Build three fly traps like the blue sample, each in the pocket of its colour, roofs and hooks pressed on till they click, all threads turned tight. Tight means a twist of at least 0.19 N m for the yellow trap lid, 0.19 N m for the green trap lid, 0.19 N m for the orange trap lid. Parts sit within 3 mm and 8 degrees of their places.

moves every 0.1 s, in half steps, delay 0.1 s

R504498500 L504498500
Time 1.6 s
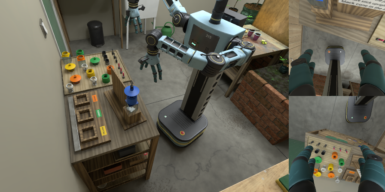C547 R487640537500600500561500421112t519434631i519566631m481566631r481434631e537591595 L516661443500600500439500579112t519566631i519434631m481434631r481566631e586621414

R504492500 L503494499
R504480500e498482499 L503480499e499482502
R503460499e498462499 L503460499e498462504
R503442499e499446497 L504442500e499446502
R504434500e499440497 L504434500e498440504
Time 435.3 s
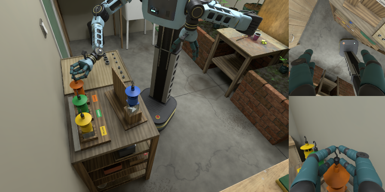C547 R411663433458505409409500542003t519491630i519511630m481513630r481486631e432625551 L559627447500600500416500555112t519566631i519434631m481434631r481566631e632589458

hold
hold
Rt500504499
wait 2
R501500503501500503500
R503500503504500506500
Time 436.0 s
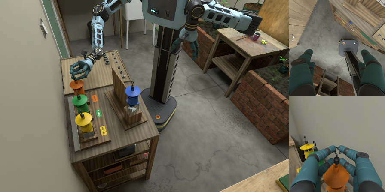C547 R410662433458505409409500542004t519491631i519511630m481513630r481486631e432625551 L559627447500600500416500555112t519566631i519434631m481434631r481566631e632589458

R506504502
R504506502
R504510502
R501512503502500501500
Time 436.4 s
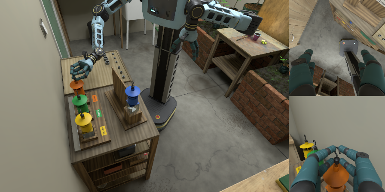C547 R411663433458506410409497542004t519491631i519511630m481513630r481486631e432625551 L559627447500600500416500555112t519566631i519434631m481434631r481566631e632589458

R501512503
R501512503
R501510503
R501510503
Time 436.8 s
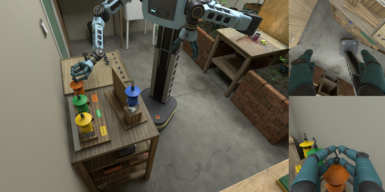C547 R411665433458506410409496542004t519491631i519511630m481513630r481486631e433626551 L559627447500600500416500555112t519566631i519434631m481434631r481566631e632589458

R501510503
R501510503
R501498503
hold
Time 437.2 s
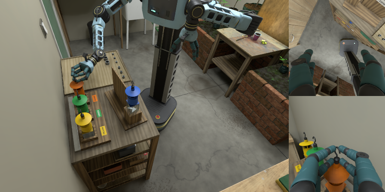C547 R411666433458506410409496542004t519491631i519511630m481513630r481486631e434626550 L559627447500600500416500555112t519566631i519434631m481434631r481566631e632589458

R499498502
hold
hold
hold
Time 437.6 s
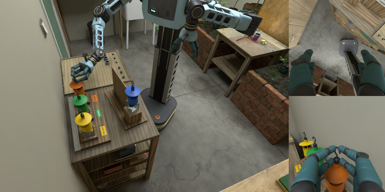C547 R411666433458506410409496542004t519491631i519511630m481513630r481486631e433626550 L558627447500600500416500555112t519566631i519434631m481434631r481566631e632589458

Rt500506498i500491496m500487495r500519491
R501502503t500512494i500482491m500478490r500527485
R501506503t500516491i500475486m500472484r500533479
R501508503m500471484
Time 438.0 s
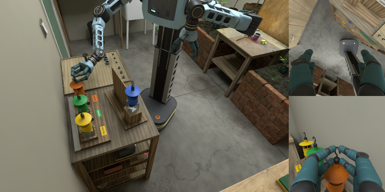C547 R411666433458506410409496542003t519492630i519510630m481513630r481487631e433626550 L559627447500600500416500555112t519566631i519434631m481434631r481566631e632589458

R501512503t500513493i500476486r500533478
R501514503t500512494m500472484
R499518502t500512495
R498520504
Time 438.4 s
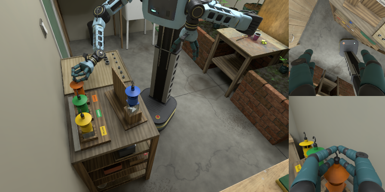C547 R411666433458506410409496542000t518494629i519509630m481512630r481487631e434627550 L559627447500600500416500555112t519566631i519434631m481434631r481566631e632589458

R498522504
R498524504
R498528504t500515491i500475484r500530482
R498530504
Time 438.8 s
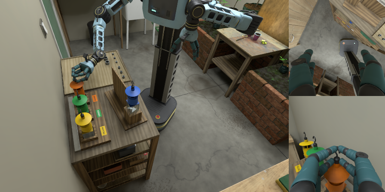C547 R411667433458505410409496542000t518494629i519509630m481512630r481487631e435627549 L559627447500600500416500555112t519566631i519434631m481434631r481566631e632589458

R496502500500500500500
R497502501503500499500
hold
hold
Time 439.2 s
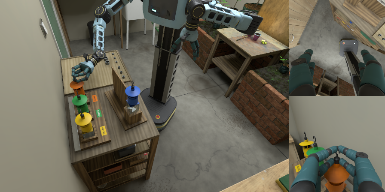C547 R411667433458505410409496542000t518495628i519509630m481512630r481487631e434627549 L559627447500600500416500555112t519566631i519434631m481434631r481566631e632589458

hold
hold
R500502504t501511494i500479488m500477488r500525487
R500500504t500504498i500492496m500491496r500510496
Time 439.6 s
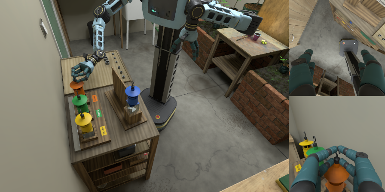C547 R411667433458506410409496542000t518495628i519509630m481512630r481487631e434627550 L559627447500600500416500555112t519566631i519434631m481434631r481566631e632589458

Rt500499500i500501500m500501500r500499500
Rt500497500i500503500m500503500r500497500
Rt500495500i500505500m500505500r500496500
Rt500486501i500512500m500511500r500490499
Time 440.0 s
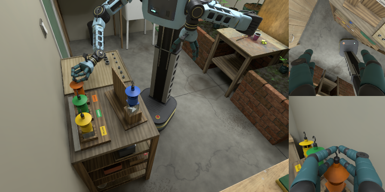C547 R411667433458506410409496542003t518493629i519511630m481514630r481484632e434627550 L559627447500600500416500555112t519566631i519434631m481434631r481566631e632589458

Rt501486502m500510501
Ri500508501m500505501r500495500
Rr500499500
R502498505r500501500
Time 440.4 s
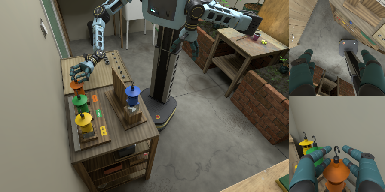C547 R411667433458506410409496542027t518479630i519522631m481523631r481476631e434627550 L558627447500600500416500555112t519566631i519434631m481434631r481566631e632589458

R508496518t500499501
R517492537
R527486561
R534478579t500495500i500505500m500505500r500496500
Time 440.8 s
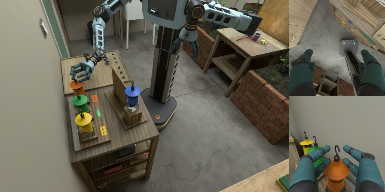C547 R412667435458506410409496542030t519477631i519523631m481523631r481476631e433627552 L559627447500600500416500555112t519566631i519434631m481434631r481566631e632589458

R538464585
R537450584r500496500
R534446575
R530448564
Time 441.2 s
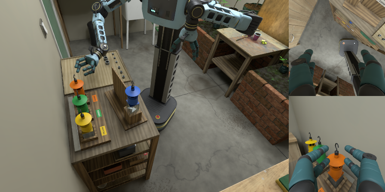C547 R418662447457506410410496542039t519472631i519527631m481527631r481473631e428624564 L559627447500600500416500555112t519566631i519434631m481434631r481566631e632589458

R522458550
R515468537
R511480522
hold
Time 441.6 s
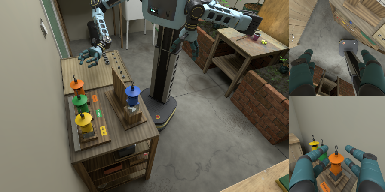C547 R421655455457506410409496542040t519472631i519528631m481528631r481472631e425620572 L558627447500600500416500555112t519566631i519434631m481434631r481566631e632589458

hold
hold
hold
hold
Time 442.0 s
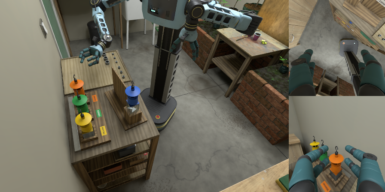C547 R422654456458506410409496542040t519472631i519528631m481528631r481472631e425619573 L558627447500600500416500555112t519566631i519434631m481434631r481566631e632589458

hold
hold
hold
hold
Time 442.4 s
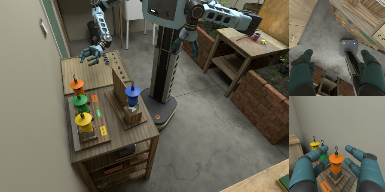C547 R422654456458506410409496542040t519472631i519528631m481528631r481472631e425619573 L558627447500600500416500555112t519566631i519434631m481434631r481566631e632589458

hold
hold
hold
hold
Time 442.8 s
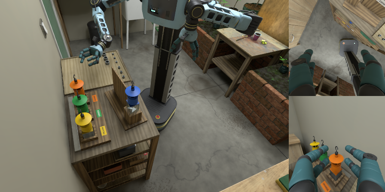C547 R422654456458506410409496542040t519472631i519528631m481528631r481472631e425619573 L558627447500600500416500555112t519566631i519434631m481434631r481566631e632589458

done
